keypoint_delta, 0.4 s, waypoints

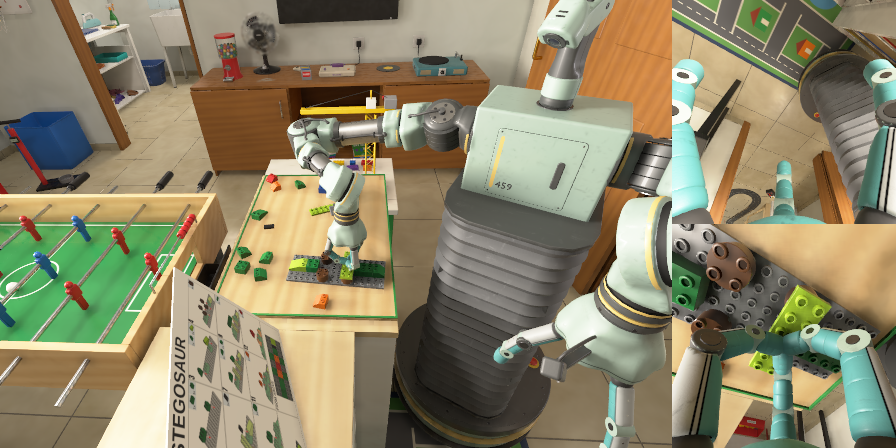R 2 665 665, 0 100 -1, 99 0 -15, 0, tips 0 -7 131, 5 2 131, -6 2 132. L 273 447 221, 0 100 0, -84 0 54, 142, tips 0 82 147, 71 -41 147, -71 -41 147. Base. Camera 708, -3 62 78, 100 5 0

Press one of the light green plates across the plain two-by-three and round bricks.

R500500500484501503515501498t500516488i477488479m523488479 L499500500500501500500500500 B500500500
